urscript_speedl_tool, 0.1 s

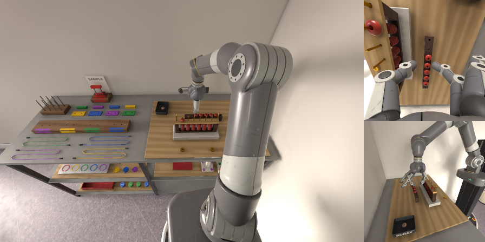R 83 616 647, 0 100 5, -1 -5 100, 37, tips 0 -31 176, 30 116 164, 0 29 178, -30 124 157. Base. Camera 774, 0 76 65, 100 0 0

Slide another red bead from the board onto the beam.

speedl(in_tool([-0.044, 0.043, 0.131, 0.00, 0.00, 0.00]), a=5)
rq_move(193)
set_thumb([0.000, 0.000, 0.000])
set_index([0.000, 0.000, 0.000])
set_middle([0.000, 0.000, 0.000])
set_ring([0.000, 0.000, 0.000])
set_base([0.000, 0.000, 0.00])
